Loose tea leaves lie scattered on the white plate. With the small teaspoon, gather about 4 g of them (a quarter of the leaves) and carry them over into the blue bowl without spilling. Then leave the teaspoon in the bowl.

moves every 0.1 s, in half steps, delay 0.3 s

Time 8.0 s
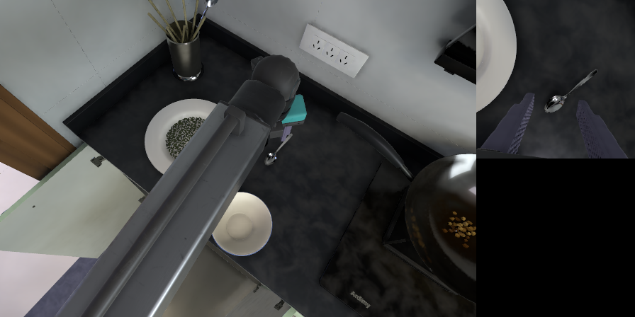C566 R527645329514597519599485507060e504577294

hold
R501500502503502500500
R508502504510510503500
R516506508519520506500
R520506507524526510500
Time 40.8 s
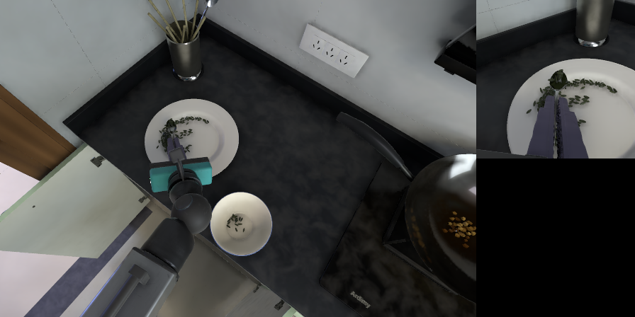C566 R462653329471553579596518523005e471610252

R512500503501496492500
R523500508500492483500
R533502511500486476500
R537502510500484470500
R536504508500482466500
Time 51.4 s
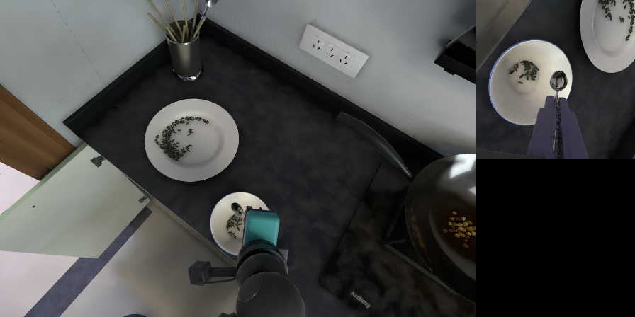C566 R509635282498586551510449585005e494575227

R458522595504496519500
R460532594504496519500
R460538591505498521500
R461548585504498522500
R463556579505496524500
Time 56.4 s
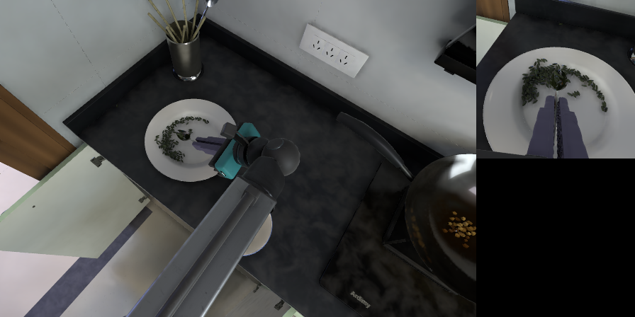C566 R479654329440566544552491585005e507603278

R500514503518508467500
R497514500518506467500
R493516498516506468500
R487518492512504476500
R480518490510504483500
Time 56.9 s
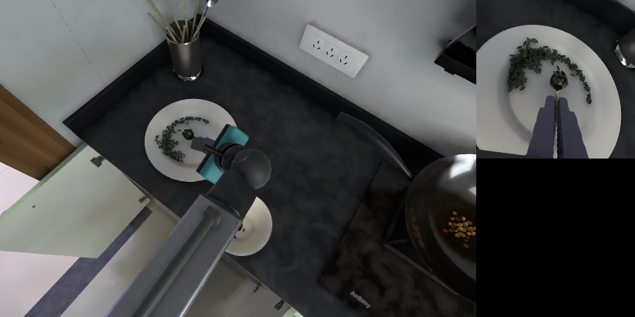C566 R480657331463573558550463578005e492602269

R472512486506502491500
R464504482
R462500478
R460500479498500501500
R467500482495502506500
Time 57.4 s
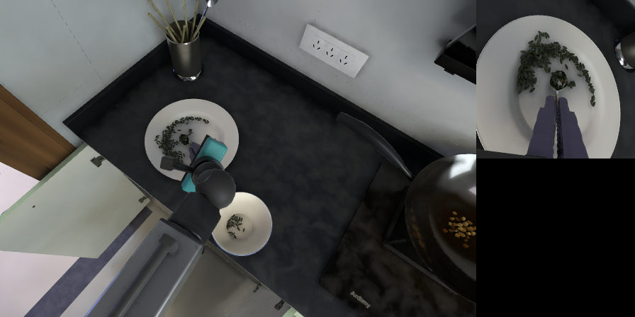C566 R474660328475572565547450573005e479605261

R476498488489504513500
R488498494484506519500
R493500498480508524500
R497500500478510528500
R499500498478510528500
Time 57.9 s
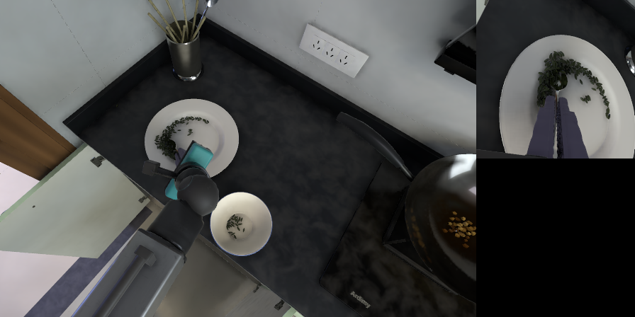C566 R466660324471574560552459575005e475603260

R499500498478510528500
R499502498478510528500
R498502501478508528500
R498502501478508528500
R500502500478508528500
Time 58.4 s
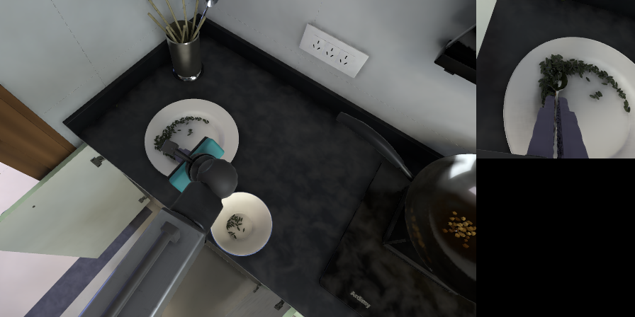C566 R466661323457576549566489574005e484603268

R499504498478508528500
R499504498477508529500
R499500498481506529500
R502490499497504527500
R506480501512502523500
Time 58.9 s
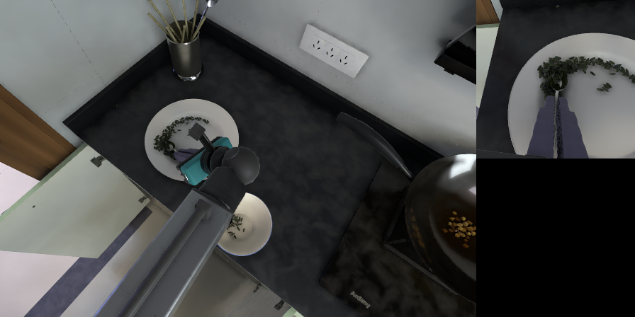C566 R466661323441571538570522568005e494607276

R511474502525500517500
R512472503531498509500
R514472505528500502500
R514476505518500494500
R507486502508500494500
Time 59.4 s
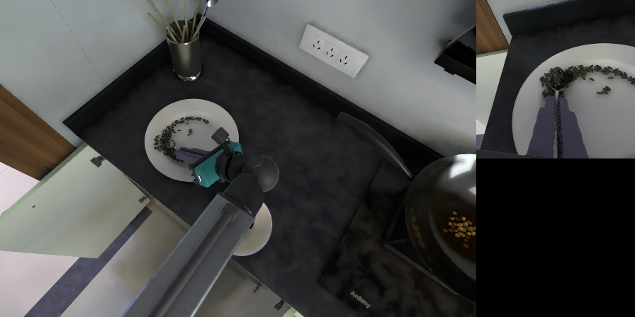C566 R467657324430555545566526571005e503613272

hold
hold
hold
hold
hold
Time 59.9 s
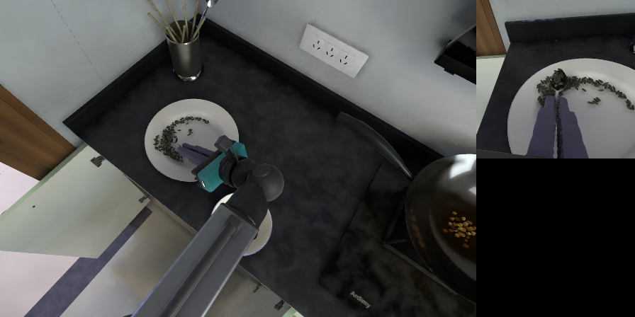C566 R469653324431553550566518572005e503611269

R507490492
R515482479500498500500
R526476461
R538474443500496500500
R547476431500494500500
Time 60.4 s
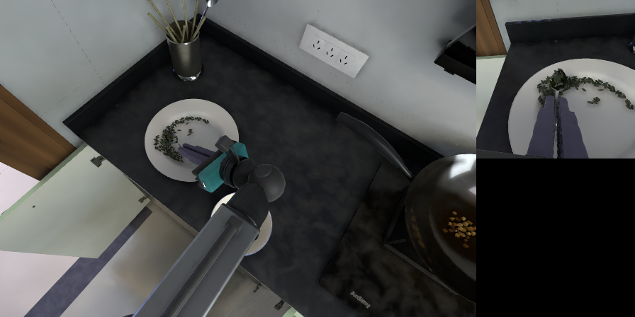C566 R470651322431553549566518573005e504609268

R552482425500494500500
R552486422500494500500
R551488421500494500500
R551492421498494501500
R554494421498494501500
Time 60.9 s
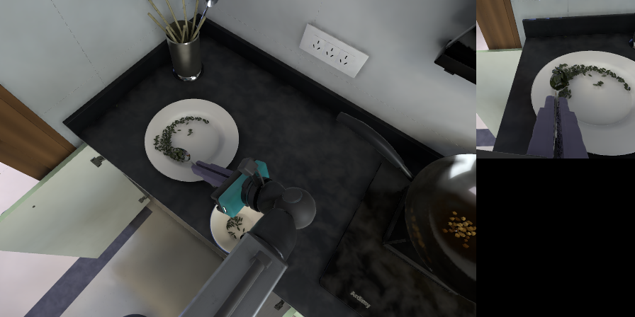C566 R482646305429553547563518575005e515605254

R554496421500494500500
R551496421500494500500
R551498421
R552500422500496500500
R550500426500494500500
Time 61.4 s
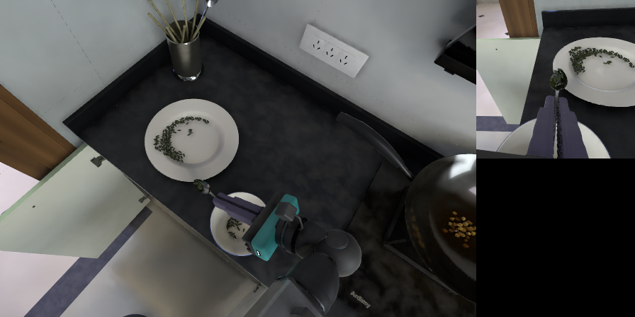C566 R496645284427553544560518578005e528603237

R545500430
R543502437499496498500
R538502443
R530502456500498500500
R519502469498498501500
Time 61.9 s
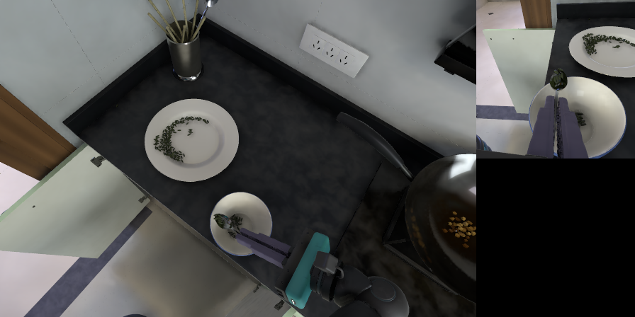C566 R509645265426553541557518580005e540603222

R509502486
hold
R500500500
hold
hold
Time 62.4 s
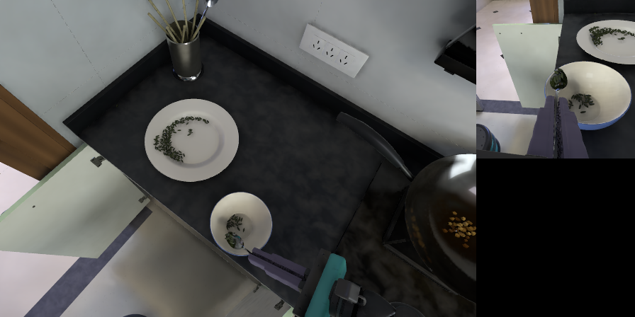C566 R513645258425553540556518581005e545604217

R504500505504500492500
R505500511505500484500
R506500515507500475500
R507500520508498467500
R509500523508498464500
R509500523510498466500
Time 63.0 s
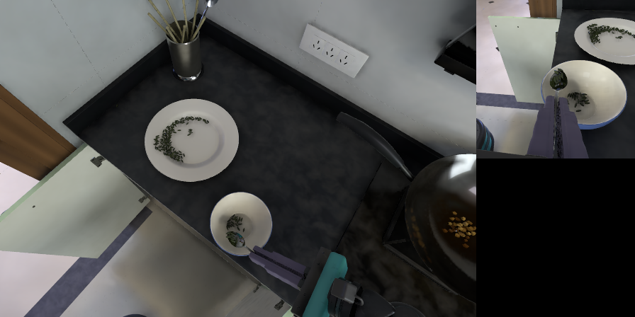C566 R514645259431559542557510581005e542600217

R508502521510496466500
R509500523510494466500
R509500523507492465500
R508500521508492467500
R503500518510492466500
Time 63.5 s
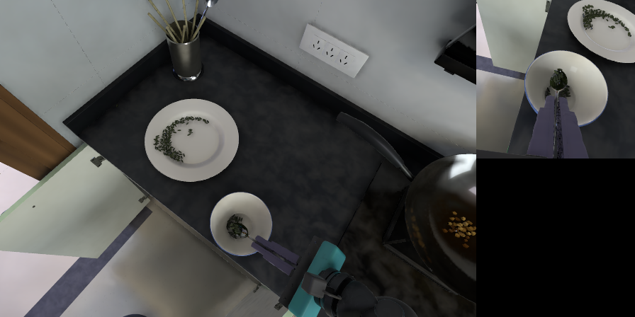C566 R517645265451575545554485583005e530591219

R500500510510492466500
R498502504507490465500
R498502504506488468500
R498502504506486468500
R495502504506486468500
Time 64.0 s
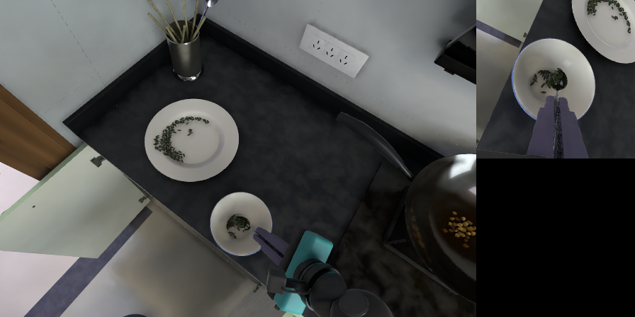C566 R517646269472583548538464585005e517586220

R494502502505486466500
R494502502505484469500
R495502504505482469500
R496504505505482469500
R495504504503482470500
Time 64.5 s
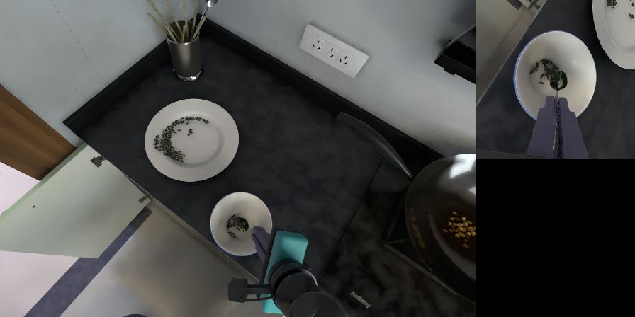C566 R516646270490586550514452586005e504584219

R495504504502482472500
R497502502501488482500
R498494504501496494500
R491464519500500510500
R481434539500502520500
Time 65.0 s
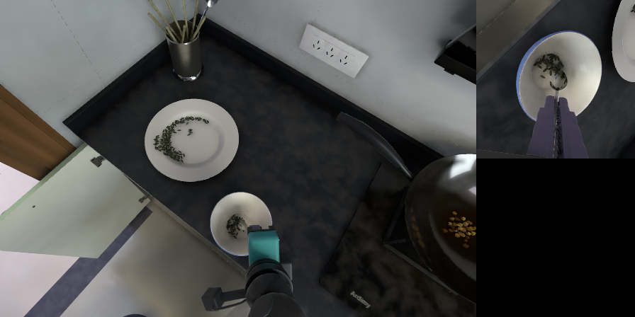C566 R515647271504586552489449585005e495585217

R466438565499500523500
R454460583500500520500
R450482594500500517500
R447494593500500517500
R447502593500500517500
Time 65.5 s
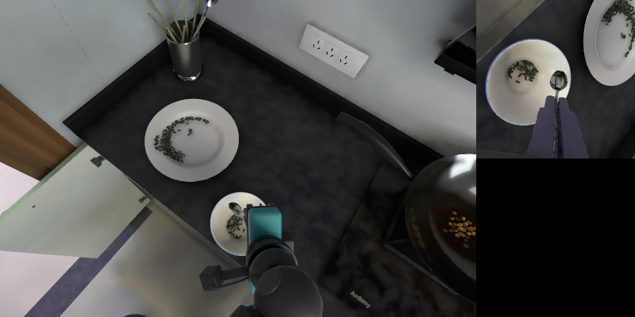C566 R509636283492586551496449586005e497576229

R447508593502502516500
R447514593502502516500
R448518592501500514500
R448524592501500514500
R449528589502500516500
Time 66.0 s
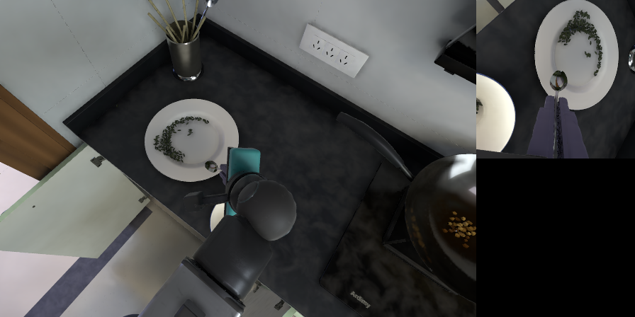C566 R495637308480584551505449586005e494578252

R450534588501502519500
R452542584500502520500
R457552576499500523500
R459562567500500524500
R470564544501502522500
